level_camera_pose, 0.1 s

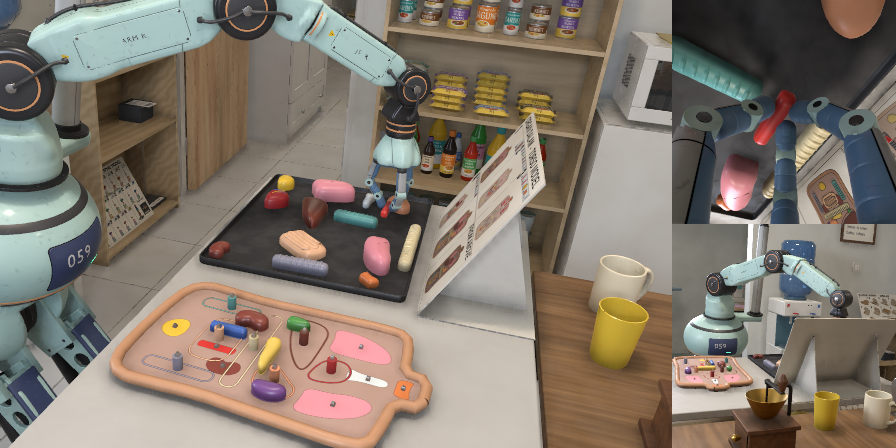R 158 524 1217, 0 100 0, 96 0 -29, 12, tips 0 -17 146, 10 8 144, -10 8 144. Base. Camera 582, 4 43 90, 100 -8 0
R539631554500600500596500471012t500500500i500500500m500500500 B500500500

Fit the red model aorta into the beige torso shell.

R534627544499600500591501459000t500506497i497496498m502496498
